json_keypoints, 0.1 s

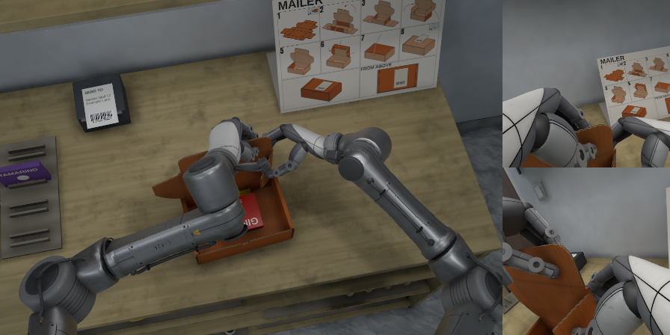R 660 -197 169, -21 79 -58, 96 26 1, 30, tips 14 24 134, 25 70 135, 6 70 136, -11 71 131. L 666 -172 245, 10 -46 -88, -99 -7 -8, 0, tips 18 -45 132, 26 -58 135, 6 -58 134, -11 -57 131. Base. Camera 162 -68 1298, 40 -8 -91, -20 -98 0
{"right": {"points": [685.4, -291.3, 238.8, 636.4, -203.5, 168.7, 684.4, -190.3, 169.3], "thumb": [14.3, 24.4, 133.9], "index": [24.7, 70.2, 135.5], "middle": [6.3, 70.4, 135.5], "ring": [-11.2, 70.8, 131.3]}, "left": {"points": [654.1, -117.1, 351.1, 656.3, -172.7, 244.3, 676.2, -171.2, 245.8], "thumb": [17.7, -44.6, 132.1], "index": [26.3, -57.7, 134.9], "middle": [6.3, -57.9, 133.8], "ring": [-11.3, -57.1, 130.9]}, "base": [0.0, 0.0, 0.000]}

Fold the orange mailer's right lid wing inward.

{"right": {"points": [683.6, -285.7, 236.8, 640.8, -194.7, 167.6, 684.9, -184.7, 168.3], "thumb": [14.3, 24.6, 133.4], "index": [24.7, 65.2, 135.5], "middle": [6.3, 65.4, 135.5], "ring": [-11.2, 65.8, 131.3]}, "left": {"points": [654.9, -117.5, 345.2, 656.6, -172.8, 238.2, 676.4, -171.3, 239.6], "thumb": [15.8, -68.8, 121.0], "index": [22.3, -42.7, 127.9], "middle": [6.0, -51.8, 130.9], "ring": [-11.1, -51.6, 128.3]}}
